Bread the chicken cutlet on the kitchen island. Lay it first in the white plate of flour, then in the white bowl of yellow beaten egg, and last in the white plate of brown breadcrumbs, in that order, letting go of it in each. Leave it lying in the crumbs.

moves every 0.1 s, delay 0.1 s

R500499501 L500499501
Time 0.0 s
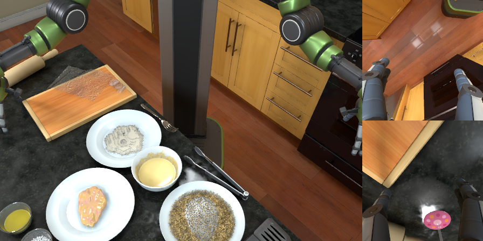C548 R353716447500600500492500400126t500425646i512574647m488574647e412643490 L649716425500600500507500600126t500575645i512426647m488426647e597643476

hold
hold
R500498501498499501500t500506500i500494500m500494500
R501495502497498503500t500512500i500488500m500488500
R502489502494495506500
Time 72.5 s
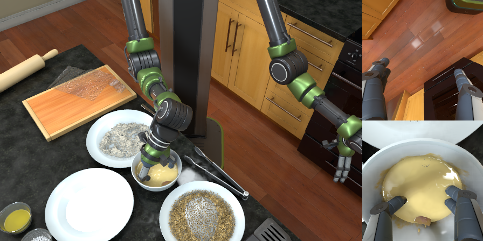C548 R485718385501600500577500564033t500476643i512527645m488526644e472684475 L649758425500600500507500600126t500575645i512426647m488426647e597685476

hold
hold
hold
hold
hold
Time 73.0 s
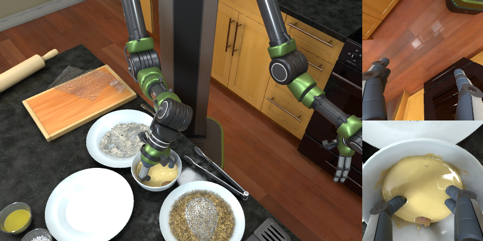C548 R485718385501600500577500564033t500476643i512527645m488526644e472684475 L649758425500600500507500600126t500575645i512426647m488426647e597685476

hold
hold
hold
hold
hold
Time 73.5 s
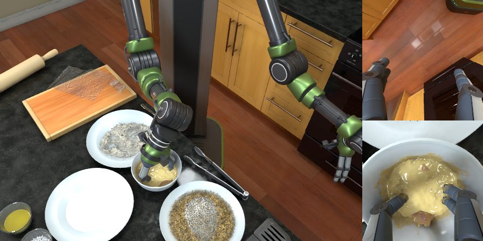C548 R485718385501600500577500564033t500476643i512527645m488526644e472684475 L649758425500600500507500600126t500575645i512426647m488426647e597685476

hold
hold
hold
hold
hold
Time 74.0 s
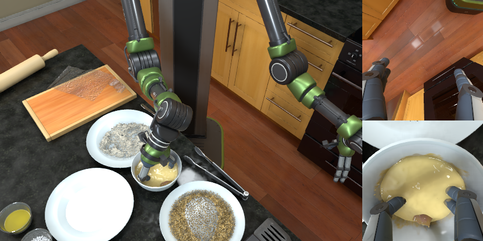C548 R485718385501600500577500564033t500476643i512527645m488526644e472684475 L649758425500600500507500600126t500575645i512426647m488426647e597685476

hold
hold
hold
hold
hold
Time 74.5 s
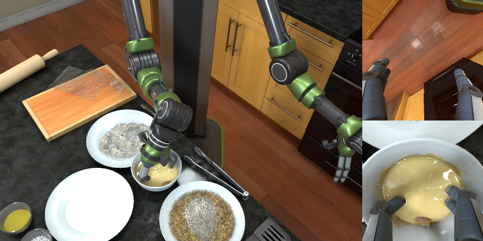C548 R485718385501600500577500564033t500476643i512527645m488526644e472684475 L649758425500600500507500600126t500575645i512426647m488426647e597685476

hold
hold
hold
Rt500514496
hold
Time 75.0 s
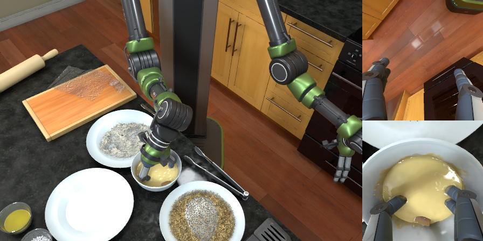C548 R485718385501600500577500564033t500476643i512527645m488526644e472684475 L649758425500600500507500600126t500575645i512426647m488426647e597685476

hold
hold
hold
hold
hold
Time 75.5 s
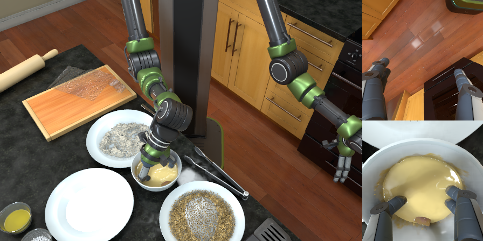C548 R485718385501600500577500564032t500477643i512527645m488526644e472684475 L649758425500600500507500600126t500575645i512426647m488426647e597685476

hold
hold
hold
hold
hold
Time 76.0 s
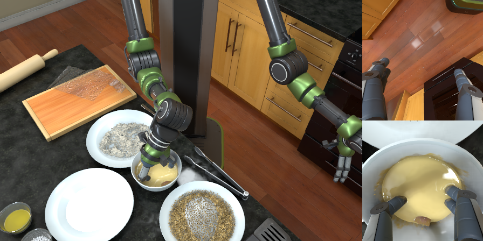C548 R485718385501600500577500564032t500477643i512527645m488526644e472684475 L649758425500600500507500600126t500575645i512426647m488426647e597685476

hold
hold
R498512502501500500500t500516495i500486497m500487498
R498514502502500499500t500517494i500485497m500486498
R498515502503500498500t500518494i500484497
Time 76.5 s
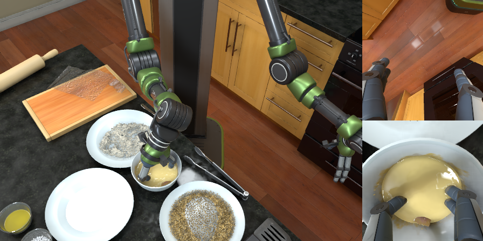C548 R485718385501600500577499564031t500477643i512526645m488525644e472684475 L649758425500600500507500600126t500575645i512426647m488426647e597685476

R498516502503500498500m500486498
R498517502
R498517502502500500500
hold
hold
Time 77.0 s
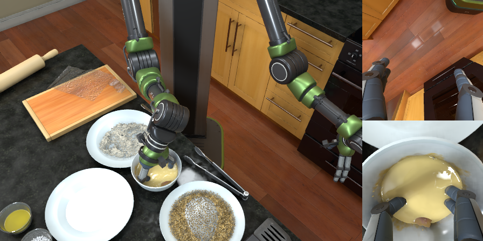C548 R485718385505600503577495564029t500479642i512526645m488524644e471683474 L649758425500600500507500600126t500575645i512426647m488426647e597685475

hold
hold
hold
hold
hold
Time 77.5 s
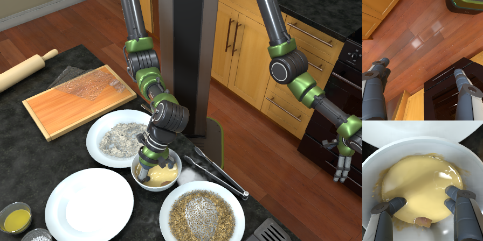C548 R485718385505600503577495564029t500479642i512526645m488524644e471683474 L649758425500600500507500600126t500575645i512426647m488426647e597685475

hold
hold
hold
hold
hold
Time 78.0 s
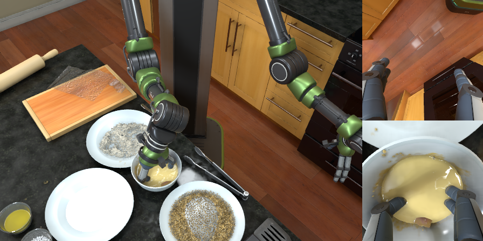C548 R485718385505600503577495564029t500479642i512526645m488524644e471683474 L649758425500600500507500600126t500575645i512426647m488426647e597685475

hold
hold
hold
hold
hold
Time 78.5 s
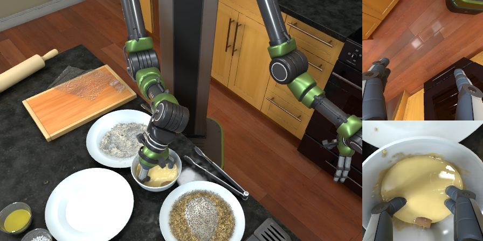C548 R485718385505600503577495564029t500479642i512526645m488524644e471683474 L649758425500600500507500600126t500575645i512426647m488426647e597685475

hold
hold
hold
hold
hold
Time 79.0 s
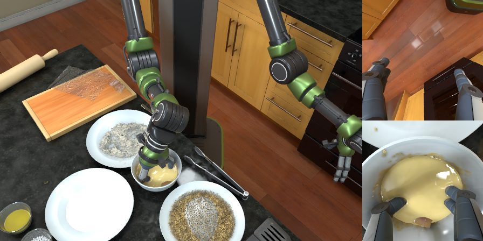C548 R485718385505600503577495564028t500479642i512526645m488524644e471683474 L649758425500600500507500600126t500575645i512426647m488426647e597685475

hold
hold
hold
hold
hold
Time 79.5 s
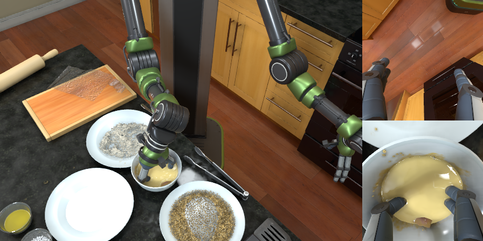C548 R485718385505600503577495564028t500479642i512526645m488524644e471683474 L649758425500600500507500600126t500575645i512426647m488426647e597685475

hold
hold
hold
hold
hold
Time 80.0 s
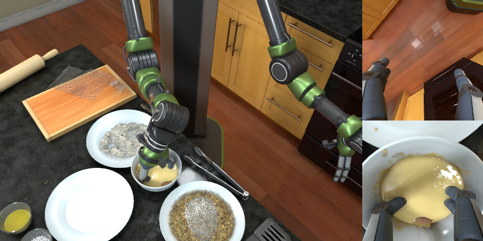C548 R485718385505600503577495564028t500480642i512526645m488524644e471683474 L649758425500600500507500600126t500575645i512426647m488426647e597685475

hold
hold
hold
hold
hold
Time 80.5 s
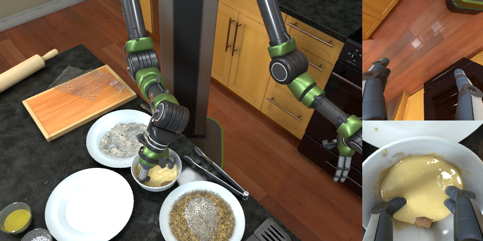C548 R485718384505600503577495564028t500480642i512526645m488524644e471683474 L649758425500600500507500600126t500575645i512426647m488426647e597685475

hold
hold
hold
hold
hold
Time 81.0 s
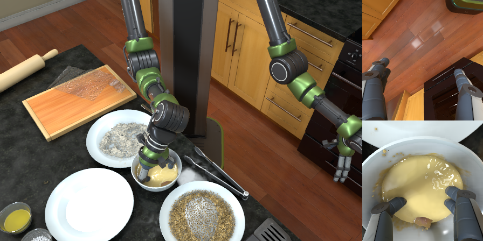C548 R485718384505600503577495564028t500480642i512526645m488524644e471683474 L649758425500600500507500600126t500575645i512426647m488426647e597685475

hold
hold
hold
hold
hold
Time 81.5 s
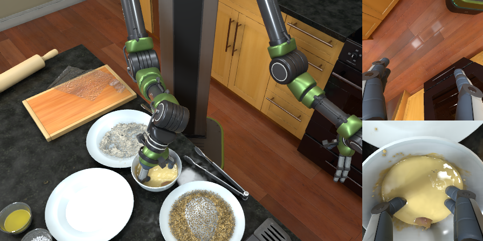C548 R485718384505600503577495564028t500480642i512526645m488524644e471683474 L649758425500600500507500600126t500575645i512426647m488426647e597685475

hold
hold
hold
hold
hold
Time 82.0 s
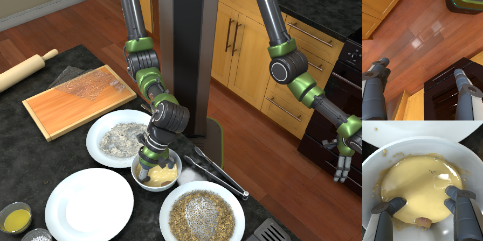C548 R485718384505600503577495564028t500480642i512526645m488524644e471683474 L649758425500600500507500600126t500575645i512426647m488426647e597685475

hold
hold
hold
hold
hold
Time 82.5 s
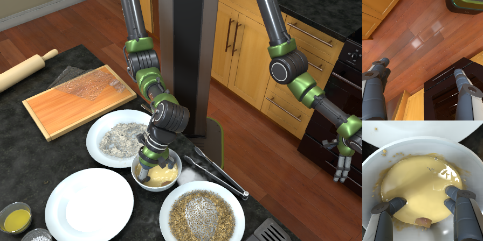C548 R485718384505600503577495564028t500480642i512526645m488524644e471683474 L649758425500600500507500600126t500575645i512426647m488426647e597685475

hold
hold
hold
hold
hold
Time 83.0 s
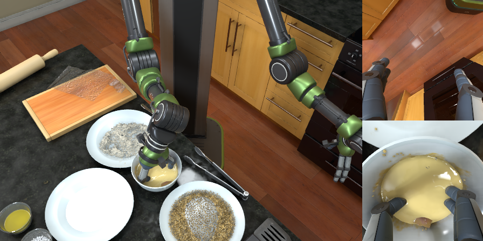C548 R485718384505600503577495564028t500480642i512526645m488524644e471683474 L649758425500600500507500600126t500575645i512426647m488426647e597685475

hold
hold
hold
hold
hold
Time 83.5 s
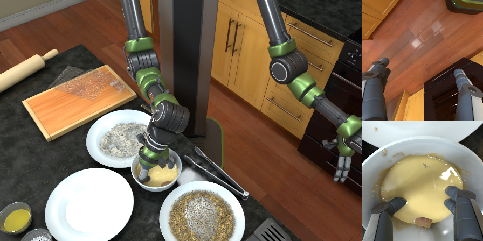C548 R485718384505600503577495564028t500480642i512526645m488524644e471683474 L649758425500600500507500600126t500575645i512426647m488426647e597685475

hold
hold
hold
hold
hold
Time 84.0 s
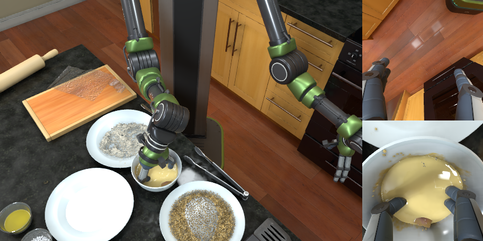C548 R485718384505600503577495564028t500480642i512526645m488524644e471683474 L649758425500600500507500600126t500575645i512426647m488426647e597685475

hold
hold
hold
hold
hold
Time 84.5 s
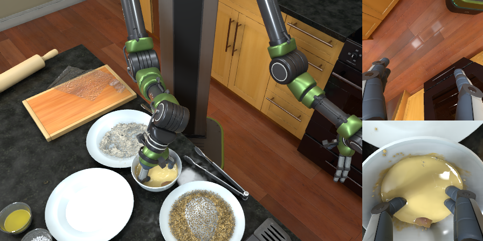C548 R485718384505600503577495564028t500480642i512526645m488524644e471683474 L649758425500600500507500600126t500575645i512426647m488426647e597685475

hold
hold
hold
hold
hold
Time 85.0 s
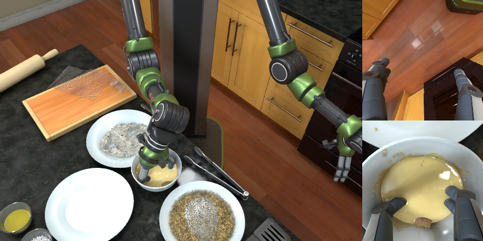C548 R485718384504600503577495564028t500480642i512526645m488524644e471683474 L649758425500600500507500600126t500575645i512426647m488426647e597685475

hold
hold
hold
hold
hold
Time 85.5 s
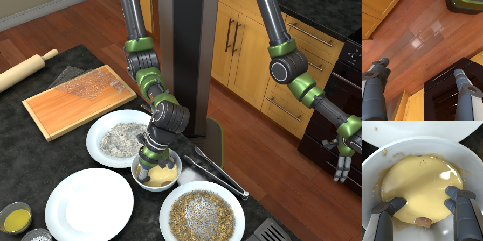C548 R485718384504600503577495564028t500480642i512526645m488524644e471683474 L649758425500600500507500600126t500575645i512426647m488426647e597685475

hold
hold
hold
hold
hold
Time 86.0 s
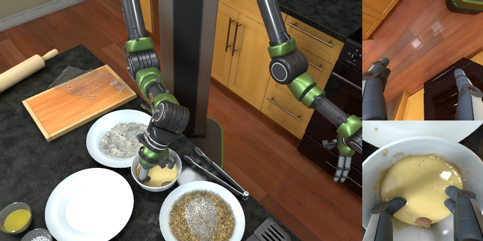C548 R485718384504600503577495564028t500480642i512526645m488524644e471683474 L649758425500600500507500600126t500575645i512426647m488426647e597685475

R498513503
R498510503
R498507503
R498504503m500486497
R498500503
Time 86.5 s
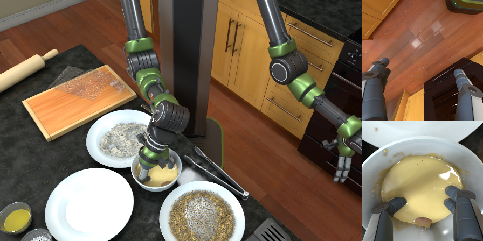C548 R485718384505600503577494564028t500480642i512526645m488524645e471683473 L649758425500600500507500600126t500575645i512426647m488426647e597685475

R498498503i500484496
R498495503t500516495
R498493502i500484496
R498491502m500485496
R499490502t500514495i500485496m500486496
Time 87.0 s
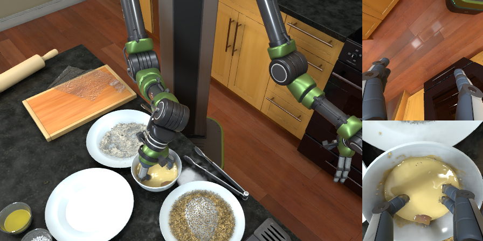C548 R485716385504600504577495564027t500480643i512525646m488525646e471683474 L649758425500600500507500600126t500575645i512426647m488426647e597685476

R499489502t500508498i500490498m500490498
R500490501t500505500i500493499m500493499
R499492501
R499494501m500491498
Rt500508498i500495499m500491498
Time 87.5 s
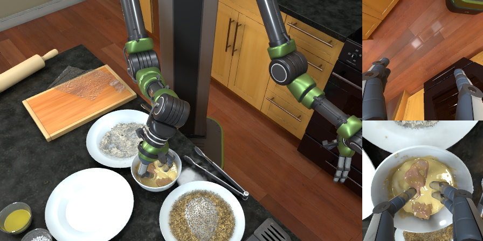C548 R485712385504600503577495564025t500480644i512520646m488524646e471683473 L649758425500600500507500600126t500575645i512426647m488426647e597685476

Ri500495499
Rt500508498m500494499
Rt500507498
Rm500496499
Rt500505499i500498500
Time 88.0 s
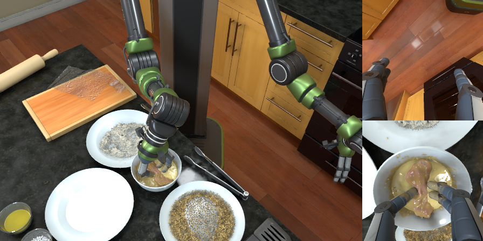C548 R485711385504600504577495564020t500481644i512518645m488519646e471682473 L649758425500600500507500600126t500575645i512426647m488426647e597685476

Rt500503499i500499500m500498499
Rt500502500i500500501m500499500
Rt500502500i500501500
Rt500502500m500499500
Rt500502500i500502500m500499500
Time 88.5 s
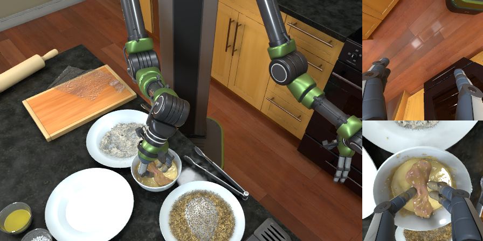C548 R485711385504600504577495564023t500479645i512518646m488521646e471682473 L649758425500600500507500600126t500575645i512426647m488426647e597685476

Rt500502500
hold
Rm500499500
Rt500502499
hold
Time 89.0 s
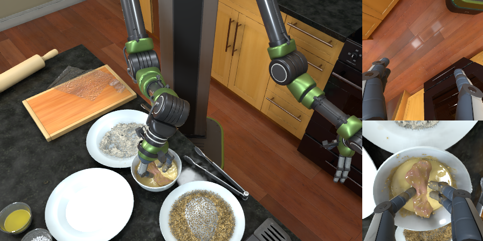C548 R485711385504600503577495564025t500478646i512520646m488521646e471682473 L649758425500600500507500600126t500575645i512426647m488426647e597685476

hold
Rm500499500
hold
hold
hold
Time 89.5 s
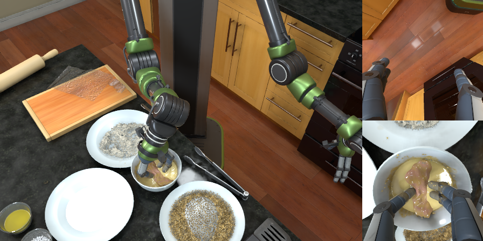C548 R485711385504600504577495564026t500477646i512520646m488521647e471682473 L649758425500600500507500600126t500575645i512426647m488426647e597685476

hold
hold
hold
hold
hold
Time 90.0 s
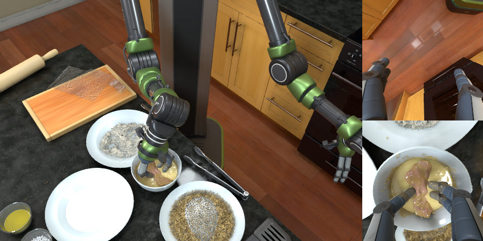C548 R485711385504600504577495564026t500477646i512520646m488521647e471682473 L649758425500600500507500600126t500575645i512426647m488426647e597685476

Rt500504499
hold
hold
hold
hold
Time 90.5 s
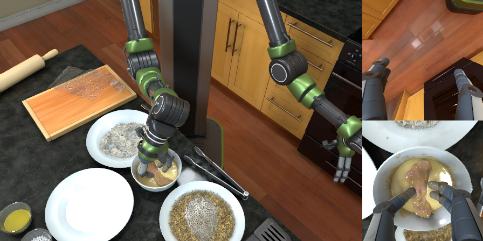C548 R485711385504600504577495564026t500477646i512520646m488521647e471682473 L649758425500600500507500600126t500575645i512426647m488426647e597685476

hold
hold
hold
hold
hold
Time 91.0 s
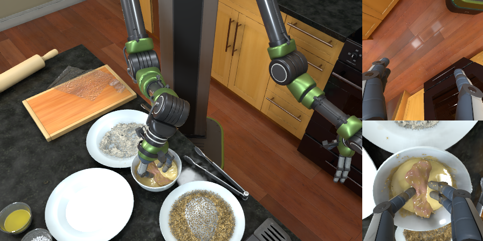C548 R485711385504600504577495564026t500477646i512520646m488521647e471682473 L649758425500600500507500600126t500575645i512426647m488426647e597685476

hold
hold
hold
hold
hold
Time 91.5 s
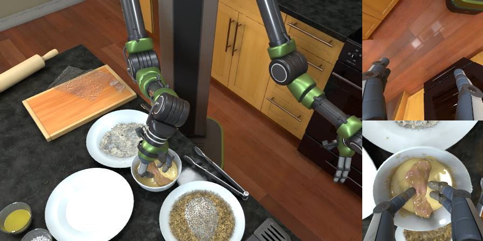C548 R485711385504600504577495564026t500477646i512520646m488521647e471682473 L649758425500600500507500600126t500575645i512426647m488426647e597685476

hold
hold
hold
hold
hold
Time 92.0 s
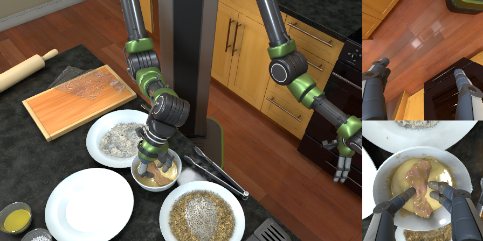C548 R485711385504600504577495564026t500477646i512520646m488521647e471682473 L649758425500600500507500600126t500575645i512426647m488426647e597685476

hold
hold
hold
hold
hold
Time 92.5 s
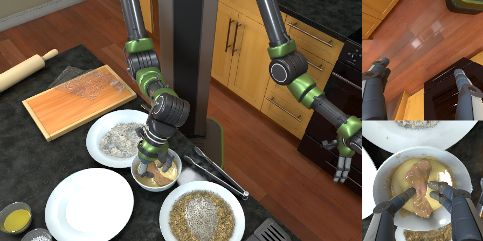C548 R485711385504600504577495564026t500477646i512520646m488521647e471682473 L649758425500600500507500600126t500575645i512426647m488426647e597685476

hold
hold
hold
hold
hold
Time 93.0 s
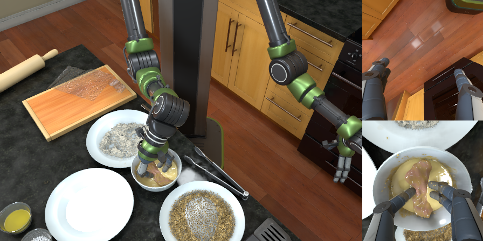C548 R485711385504600504577495564026t500477646i512520646m488521647e471682473 L649758425500600500507500600126t500575645i512426647m488426647e597685476

hold
hold
hold
hold
hold
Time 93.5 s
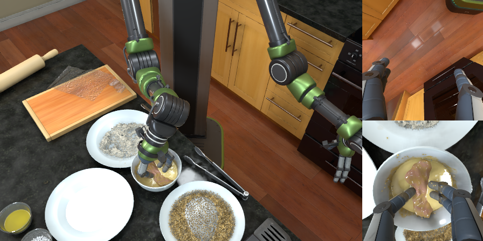C548 R485711385504600504577495564026t500477646i512520646m488521647e471682473 L649758425500600500507500600126t500575645i512426647m488426647e597685476

hold
hold
hold
hold
hold
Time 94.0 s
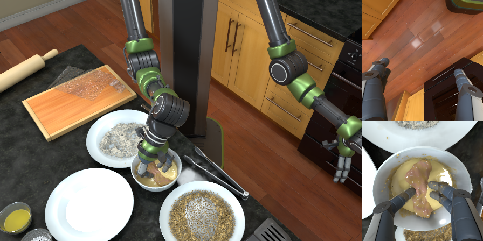C548 R485711385504600504577495564026t500477646i512520646m488521647e471682473 L649758425500600500507500600126t500575645i512426647m488426647e597685476

hold
hold
hold
hold
hold
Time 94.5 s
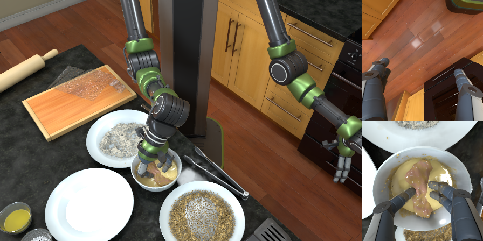C548 R485711385504600504577495564026t500477646i512520646m488521647e471682473 L649758425500600500507500600126t500575645i512426647m488426647e597685476

hold
hold
hold
hold
hold
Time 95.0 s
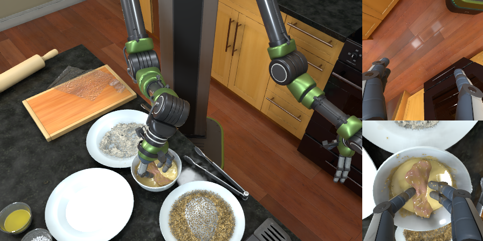C548 R485711385504600504577495564026t500477646i512520646m488521647e471682473 L649758425500600500507500600126t500575645i512426647m488426647e597685476

hold
hold
hold
hold
hold
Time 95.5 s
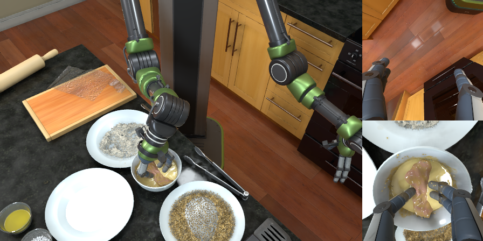C548 R485711385504600504577495564026t500477646i512520646m488521647e471682473 L649758425500600500507500600126t500575645i512426647m488426647e597685476

hold
hold
hold
hold
hold
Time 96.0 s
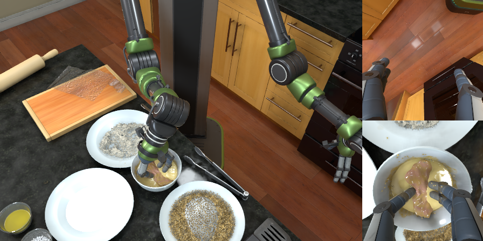C548 R485711385504600504577495564026t500477646i512520646m488521647e471682473 L649758425500600500507500600126t500575645i512426647m488426647e597685476

hold
hold
hold
hold
hold
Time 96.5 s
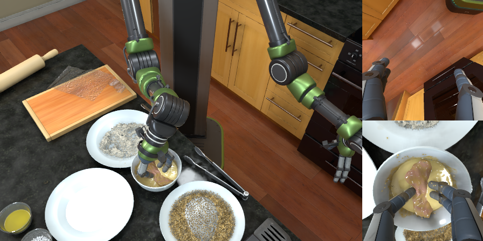C548 R485711385504600504577495564026t500477646i512520646m488521647e471682473 L649758425500600500507500600126t500575645i512426647m488426647e597685476

hold
hold
hold
hold
hold
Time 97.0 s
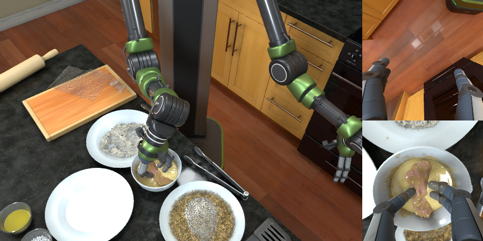C548 R485711385504600504577495564026t500477646i512520646m488521647e471682473 L649758425500600500507500600126t500575645i512426647m488426647e597685476

hold
hold
hold
hold
R501499503500500499500
